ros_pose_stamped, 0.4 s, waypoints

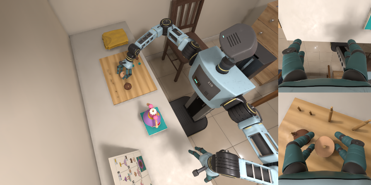R 533 -378 64, 58 21 -79, 34 -94 0, 50, tips 19 -33 131, 19 33 131, -19 34 131, -19 -34 131. L 377 361 211, 0 0 -100, 0 -100 0, 112, tips 19 66 131, 19 -66 131, -19 -66 131, -19 66 131. Base. Camera 635 244 945, -16 -43 -89, -92 39 -2
right_pose: {position: {x: 0.5330, y: -0.3780, z: 0.0644}, orientation: {x: -0.931, y: -0.164, z: -0.321, w: 0.057}}
right_gripper: {position: 0.0496}
right_thumb: {thumb_x: 0.0186, thumb_y: -0.0330, thumb_z: 0.1312}
right_index: {index_x: 0.0186, index_y: 0.0328, index_z: 0.1308}
right_middle: {middle_x: -0.0186, middle_y: 0.0341, middle_z: 0.1312}
right_ring: {ring_x: -0.0186, ring_y: -0.0343, ring_z: 0.1312}
left_pose: {position: {x: 0.3770, y: 0.3608, z: 0.2110}, orientation: {x: -1.000, y: 0.000, z: 0.001, w: 0.001}}
left_gripper: {position: 0.1117}
left_thumb: {thumb_x: 0.0186, thumb_y: 0.0661, thumb_z: 0.1310}
left_index: {index_x: 0.0186, index_y: -0.0661, index_z: 0.1310}
left_middle: {middle_x: -0.0186, middle_y: -0.0661, middle_z: 0.1310}
left_ring: {ring_x: -0.0186, ring_y: 0.0661, ring_z: 0.1310}
base: {forward: 0.0000, left: 0.0000, turn_left: 0.000}

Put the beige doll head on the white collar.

right_pose: {position: {x: 0.5336, y: -0.3413, z: 0.1521}, orientation: {x: -0.931, y: -0.164, z: -0.321, w: 0.057}}
right_gripper: {position: 0.0499}
right_thumb: {thumb_x: 0.0186, thumb_y: -0.0332, thumb_z: 0.1310}
right_index: {index_x: 0.0186, index_y: 0.0330, index_z: 0.1307}
right_middle: {middle_x: -0.0186, middle_y: 0.0302, middle_z: 0.1311}
right_ring: {ring_x: -0.0186, ring_y: -0.0303, ring_z: 0.1312}
left_pose: {position: {x: 0.3769, y: 0.3611, z: 0.2109}, orientation: {x: -1.000, y: 0.000, z: 0.001, w: 0.000}}
base: {forward: -0.0001, left: -0.0001, turn_left: 0.000}
